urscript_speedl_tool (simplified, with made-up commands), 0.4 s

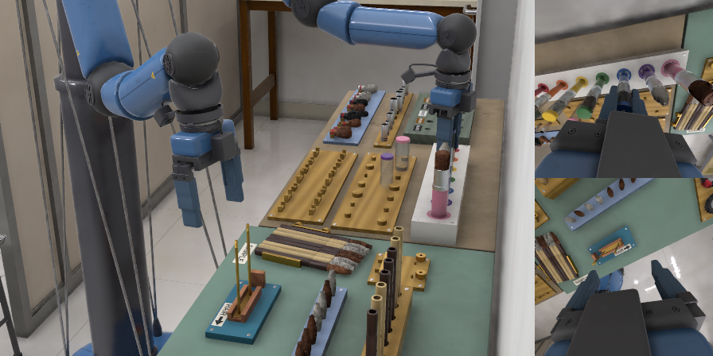R -92 505 1086, 10 99 -7, -56 0 -83, 94. L 346 569 1492, -1 100 0, -59 0 -80, 24. Base. Camera 704, -1 39 92, 100 2 0

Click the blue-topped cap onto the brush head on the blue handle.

right: speedl(in_tool([0.000, 0.000, 0.000, 0.00, 0.00, 0.00]), a=5)
right: rq_move(0)
left: speedl(in_tool([0.000, 0.000, 0.000, 0.00, 0.00, 0.00]), a=5)
left: rq_move(149)
set_base([0.000, 0.000, 0.000])
